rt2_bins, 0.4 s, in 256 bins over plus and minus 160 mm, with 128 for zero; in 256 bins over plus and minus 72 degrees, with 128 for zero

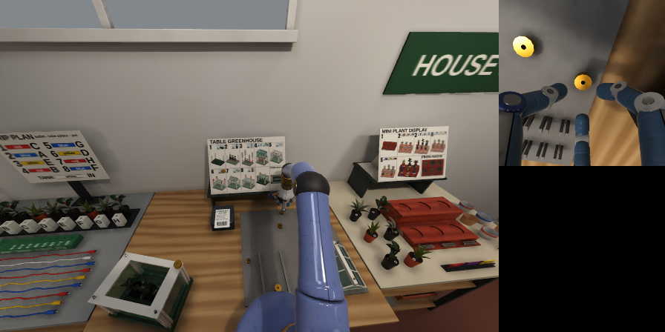R 637 -107 75, 0 0 -100, 96 -28 0, 39, tips 0 -27 146, 24 14 146, -24 14 147. Base. Camera 28 143 804, 81 -8 -58, -9 -100 0

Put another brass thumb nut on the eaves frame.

0 129 130 102 128 128 137 185 128 128 128 128 128 128 128 128 128 128 128 128
